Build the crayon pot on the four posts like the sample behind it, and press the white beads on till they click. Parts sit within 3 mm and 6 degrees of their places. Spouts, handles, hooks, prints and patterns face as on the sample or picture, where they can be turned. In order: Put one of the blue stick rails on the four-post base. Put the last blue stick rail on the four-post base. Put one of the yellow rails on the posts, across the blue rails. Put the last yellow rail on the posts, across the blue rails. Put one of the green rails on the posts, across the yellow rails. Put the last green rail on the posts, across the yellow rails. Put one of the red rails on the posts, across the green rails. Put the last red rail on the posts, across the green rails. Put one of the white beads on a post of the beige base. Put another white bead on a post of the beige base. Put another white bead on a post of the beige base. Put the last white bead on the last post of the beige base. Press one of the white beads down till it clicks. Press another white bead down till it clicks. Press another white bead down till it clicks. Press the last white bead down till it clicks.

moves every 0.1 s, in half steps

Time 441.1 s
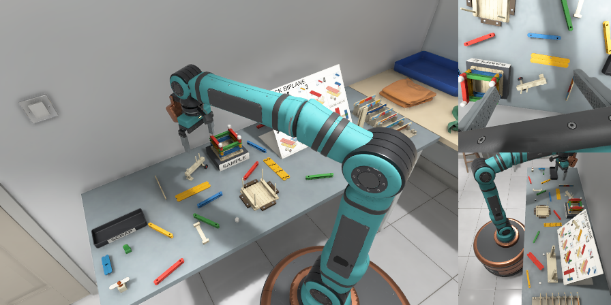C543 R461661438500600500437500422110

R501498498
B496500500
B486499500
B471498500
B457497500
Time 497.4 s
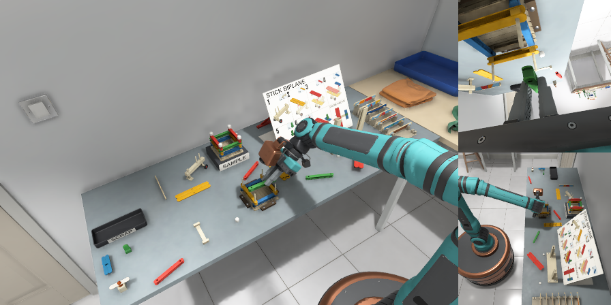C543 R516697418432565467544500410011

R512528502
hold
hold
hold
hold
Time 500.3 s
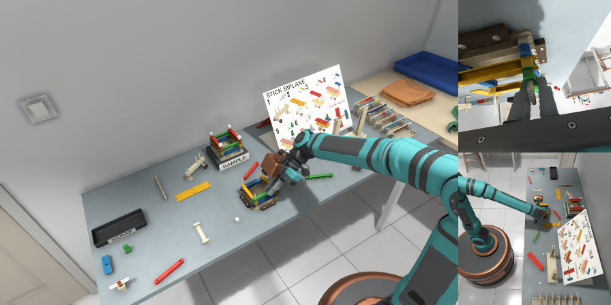C543 R517712419434566464547500412023

hold
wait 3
R501486498
R503474499
R516456504500504500500
R535448514500508500500
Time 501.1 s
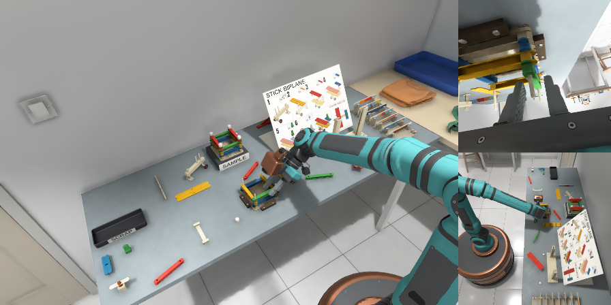C543 R518709419434566464547500412028

R568454529501514498500
R597468543501520498500
R620488555501524498500
R631504560501528498500
R635512562501528498500
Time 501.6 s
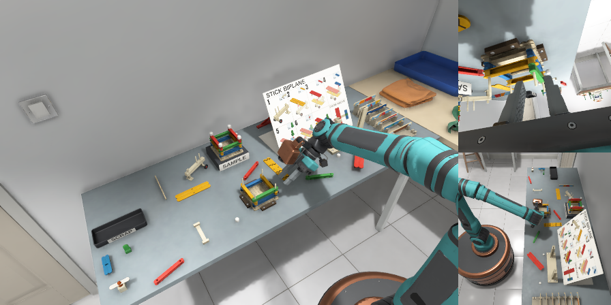C543 R535704427430566473536500407028

R637516561501528498500
R637518561501528498500
R637518561502528496500
R635520560502528496500
R627524558502528496500
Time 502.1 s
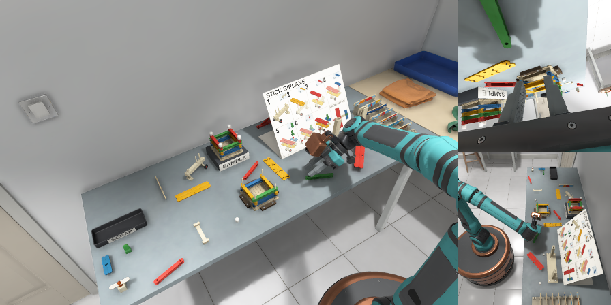C543 R561707439427567486518500402028

R605534549501524498500
R577544538501518498500
R542546522501512498500
R515542510
R501528503
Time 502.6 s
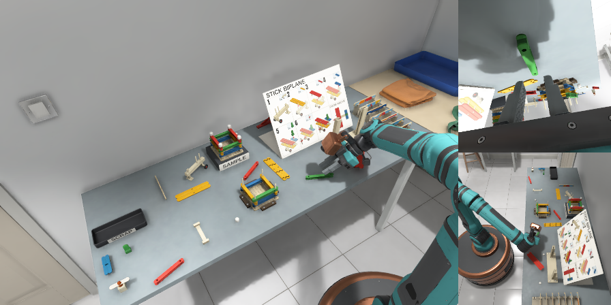C543 R575715446426568495507500400028

hold
hold
hold
hold
R495504497
R490512497
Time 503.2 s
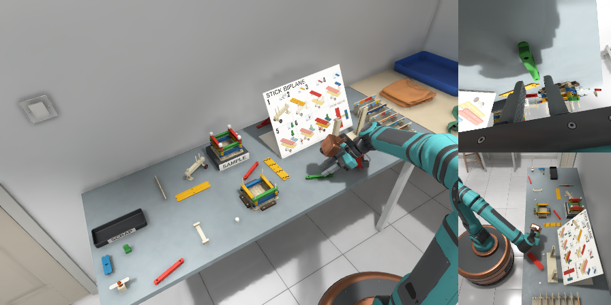C543 R574717446427568496506500400028

R482522495
R478528495
R478528495
R482524495
R490516497
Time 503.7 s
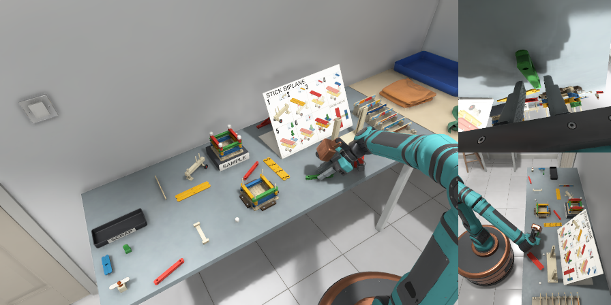C543 R571722446427568496506500400028

hold
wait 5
R499496497
hold
hold
R499498497500500500472
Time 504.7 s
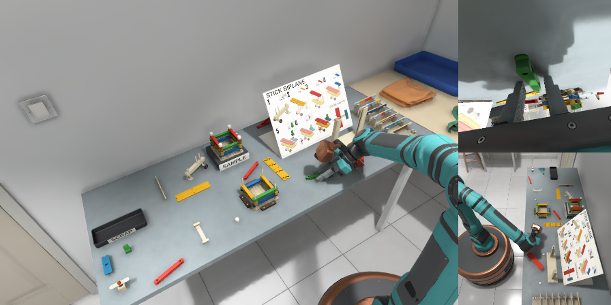C543 R570723446427568496506500400026

hold
hold
hold
R499490497
R499478497
R488458496500498500500
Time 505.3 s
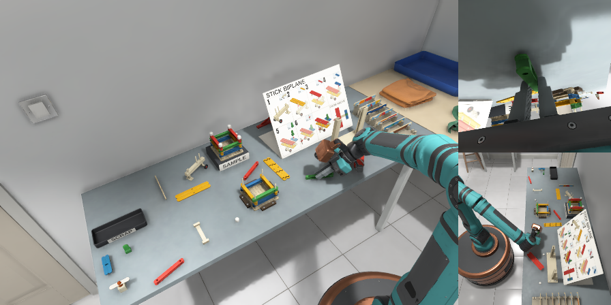C543 R570722446427568495506500400011

R468434492500494500500
R437422487500488500500
R401422482500482500500
R375430479500478500500
R361440476499476502500
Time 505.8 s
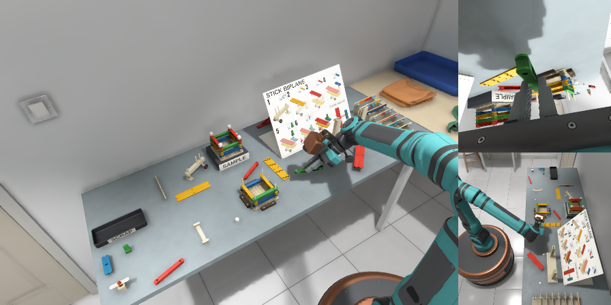C543 R555709444428569489515500401011

R355446475501474503500
R351452473501472503500
R351454473501472503500
R350454475499472502500
R350456475499474502500
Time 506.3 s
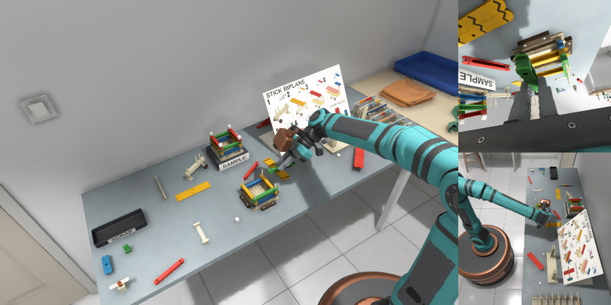C543 R527701440431568476532500405011

R350458475499474502500
R361470476499476502500
R381488478501478503500
R414510484501484503500
R447526488
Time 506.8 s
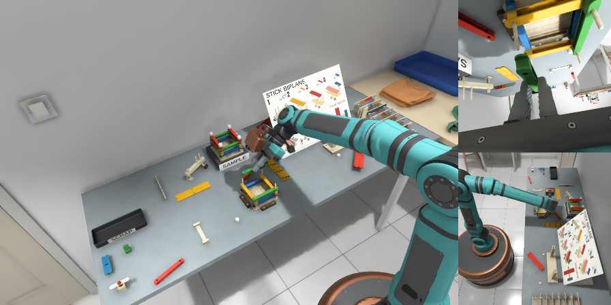C543 R504697436435568467546500411011

R476528494
hold
R498508499
hold
hold
hold
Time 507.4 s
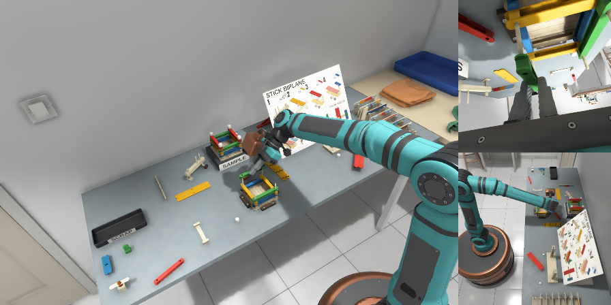C543 R502701436435568466546500411011

hold
R499500497500498500500
R499502497
R499506497
R501508498500498500500
R501510498
R501512498
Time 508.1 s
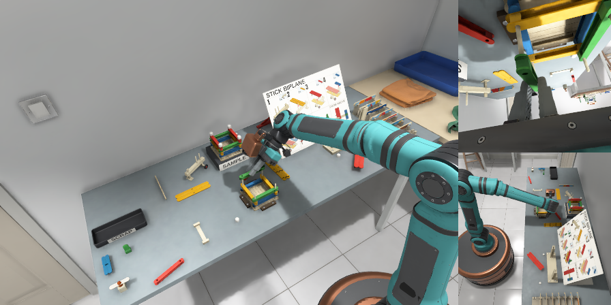C543 R502702436435568465547500412011

hold
hold
hold
hold
R501512498
R501526498
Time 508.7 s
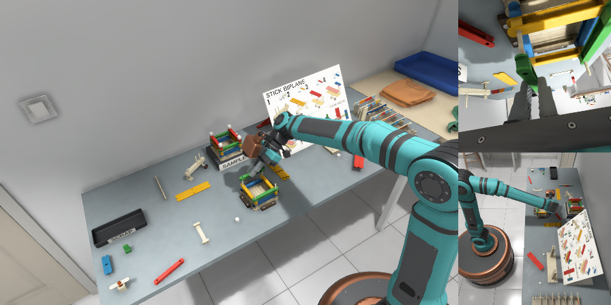C543 R502704436435568465548500412011

R501540498
R501544498
R501536498
R501524498
R501512498
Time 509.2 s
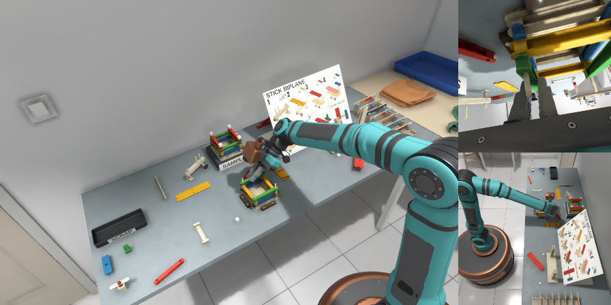C543 R502711436435568465548500412011

hold
hold
hold
R499500497500500500517
hold
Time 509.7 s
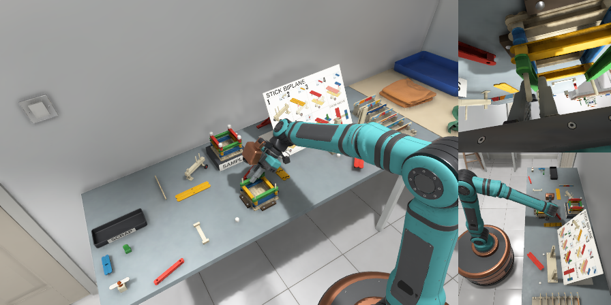C543 R502712436435568465548500412023

hold
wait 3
R501486498
R501476498
R502458508
R507450522501500498507
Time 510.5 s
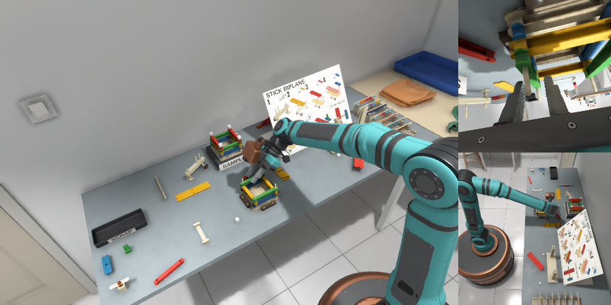C543 R502710436435568465548500412028

R512460549502502496500
R519480576503502495500
R522508600503502495500
R523532607503502495500
R514548593503502495500
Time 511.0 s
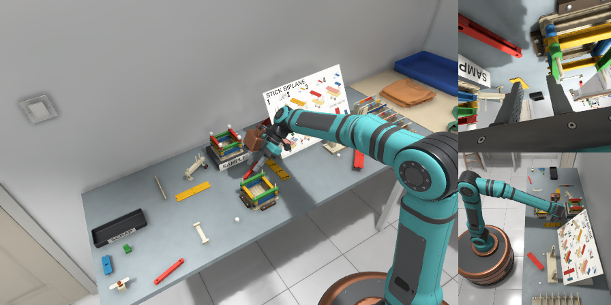C543 R505707450437570466547500412035

R506556569
R498552538
R494542515
R494526503
hold
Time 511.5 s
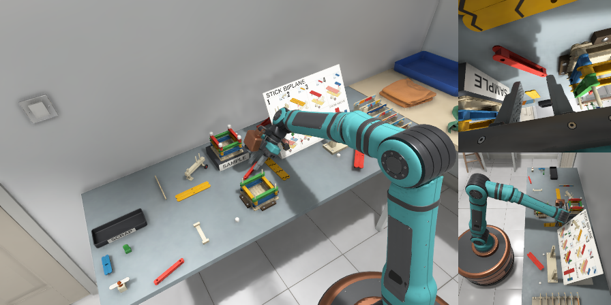C543 R505716459438571467546500411035

hold
hold
hold
R497504494
R491510491
R484522487
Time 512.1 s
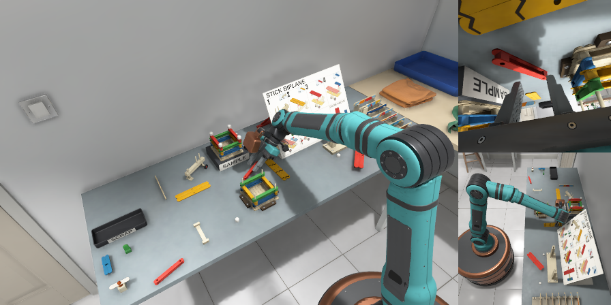C543 R504718459438571468546500411035

R480528487
R481530488
R485526490
hold
hold
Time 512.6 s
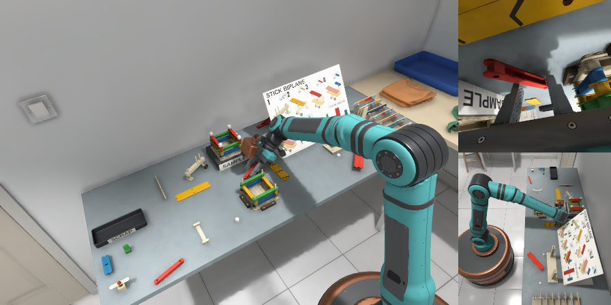C543 R501723457438571467546500411035

hold
hold
R499498497501500498465
hold
hold
hold
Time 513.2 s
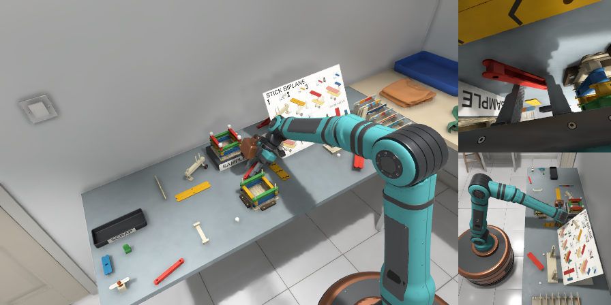C543 R501723457439572468546500411022

hold
hold
R501496498
R501484498
R501468498500502500500
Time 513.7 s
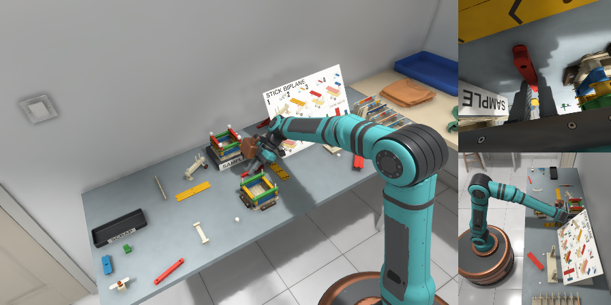C543 R501723457439572468546500411012

R503438495502508501500
R505414491502518501500
R508408484502530501500
R511414479499542502500
R512432477499548502500
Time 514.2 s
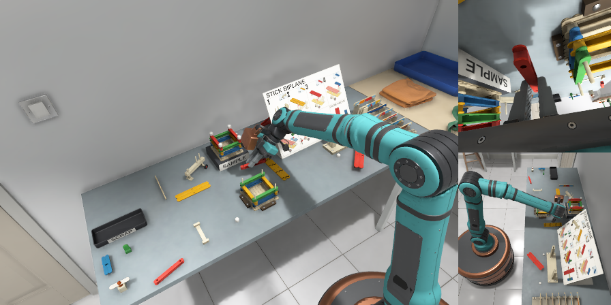C543 R502709455434572478532500405012

R515444476499552502500
R517456477500552500500
R517462477502554501500
R517468477502554501500
R518470475502554501500
